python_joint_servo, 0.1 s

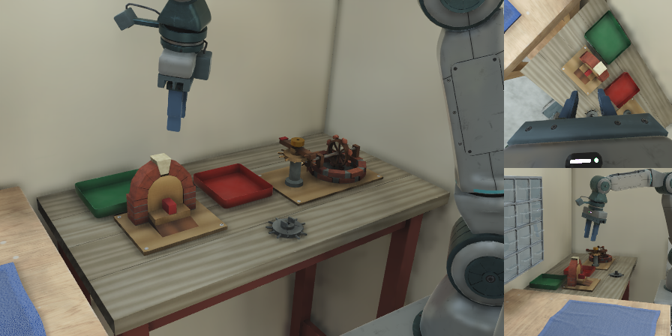R joints -35 12 10 85 -9 75 -10, 445 321 221, 19 1 -98, 82 -55 15, 37. Torso joints 384. Camera -276 634 497, 76 -49 -42, -52 -85 4
arm.servo_j([-0.610, 0.216, 0.169, 1.488, -0.166, 1.303, -0.179])
arm.gripper.move(0.037)
torso.move(0.384)

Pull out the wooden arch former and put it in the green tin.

arm.servo_j([-0.649, 0.168, 0.159, 1.609, -0.198, 1.203, 0.035])
